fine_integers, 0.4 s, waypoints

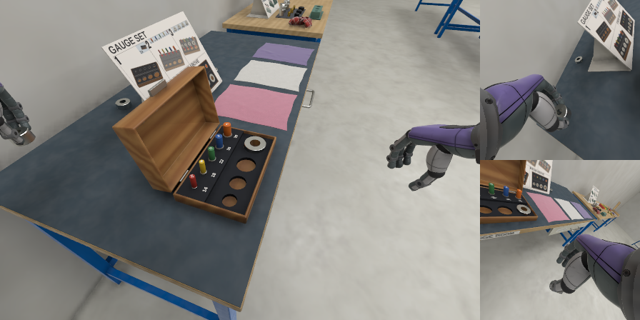R 456 -325 963, 0 0 -100, 99 17 0, 41, tips 15 19 125, 21 75 125, 4 74 126, -12 75 122. L 505 424 1028, 0 0 -100, -88 -47 0, 28, tips 15 -25 124, 21 -67 125, 4 -69 125, -12 -62 122. Base. Head 0 46. Camera 176 0 1288, 70 0 -72, 0 -100 0
45623,-32456,96349,20244,23975,-27,4051,1483,1884,12484,2081,7457,12549,436,7411,12560,-1244,7507,12190,50513,42437,102769,26884,-16186,51,2760,1529,-2533,12430,2134,-6728,12529,417,-6859,12542,-1221,-6162,12187,0,0,0,5,7987

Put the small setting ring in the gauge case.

45628,-32445,96379,20245,23979,-11,4072,1471,1894,12484,2079,7462,12547,438,7404,12556,-1242,7512,12186,55667,29043,109215,26636,-16623,-5,1262,1732,-4726,11814,2003,-5400,12146,459,-5966,12241,-1222,-6158,12189,-5,26,-4,6,7972
